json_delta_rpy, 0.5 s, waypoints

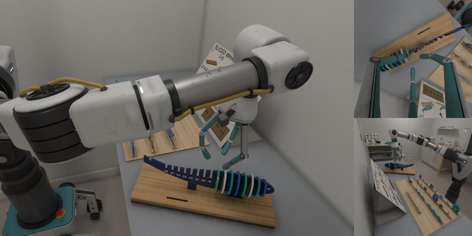R 645 -433 1010, -8 5 -100, -8 100 6, 44, tips 0 -29 200, 24 14 200, -25 14 200. Base. Camera 386 -779 1429, 29 76 -59, 95 -32 5

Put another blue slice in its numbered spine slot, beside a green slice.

{"arm": {"position": {"x": -42.1, "y": 197.0, "z": 10.1}, "rotation": {"roll": -0.5, "pitch": -1.6, "yaw": 8.0}, "grip": 0.26, "thumb": {"thumb_x": 0.0, "thumb_y": -0.7, "thumb_z": -0.1}, "index": {"index_x": 1.1, "index_y": 0.4, "index_z": -0.1}, "middle": {"middle_x": -1.1, "middle_y": 0.7, "middle_z": -0.1}}, "base": {"forward": -0.2, "left": 0.2, "turn_left": 0.0}}
